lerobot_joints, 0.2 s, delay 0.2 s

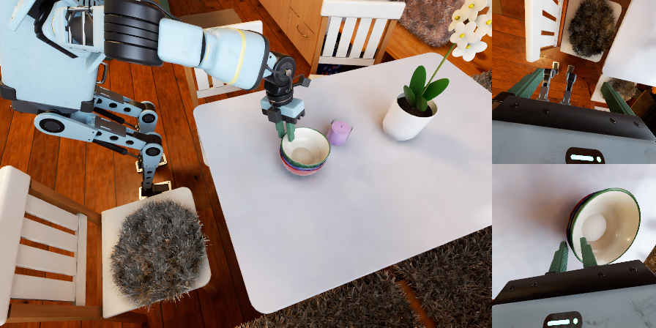R joints -23 125 25 80 100 -56 -13, 569 -560 826, 16 -25 -96, 48 -83 29, 24. L joints 149 1 -86 84 -64 97 -95, 426 -71 1056, 0 0 -100, 0 -100 0, 110. Torso joints 332. Camera 304 -981 1391, 18 53 -83, 95 -32 0
{"right_j1.pos": -22.8, "right_j2.pos": 125.3, "right_j3.pos": 25.5, "right_j4.pos": 80.2, "right_j5.pos": 99.9, "right_j6.pos": -55.7, "right_j7.pos": -13.5, "right_grip.pos": 22, "left_j1.pos": 148.6, "left_j2.pos": 1.2, "left_j3.pos": -86.1, "left_j4.pos": 83.9, "left_j5.pos": -64.0, "left_j6.pos": 96.7, "left_j7.pos": -94.7, "left_grip.pos": 100, "t1.pos": 331.9}

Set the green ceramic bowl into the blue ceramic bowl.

{"right_j1.pos": -18.4, "right_j2.pos": 124.6, "right_j3.pos": 24.9, "right_j4.pos": 82.7, "right_j5.pos": 99.8, "right_j6.pos": -59.1, "right_j7.pos": -13.2, "right_grip.pos": 58, "left_j1.pos": 148.6, "left_j2.pos": 1.2, "left_j3.pos": -86.0, "left_j4.pos": 84.0, "left_j5.pos": -64.0, "left_j6.pos": 96.7, "left_j7.pos": -94.6, "left_grip.pos": 100, "t1.pos": 331.9}
